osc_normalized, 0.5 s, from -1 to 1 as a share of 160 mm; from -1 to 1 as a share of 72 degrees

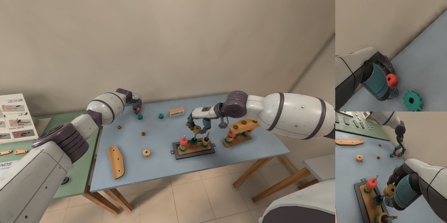R 520 -295 968, 0 1 -100, 81 59 0, 32, tips 22 32 153, 34 84 154, 8 84 154. L 942 3 804, 0 0 -100, -94 34 0, 50, tips 21 -22 153, 33 -93 154, 9 -93 155. Camera 139 -23 1527, 69 -19 -70, -27 -96 0

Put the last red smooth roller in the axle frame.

[0.000, -0.001, -0.018, 0.000, 0.000, 0.000, 0.72, 0.006, 0.031, -0.007, -0.006, -0.013, -0.006, 0.000, -0.014, -0.001, -0.004, -0.003, -0.003, 0.000, 0.000, 0.000, 0.16, 0.000, 0.000, 0.000, 0.000, 0.000, 0.000, 0.000, 0.000, 0.000]
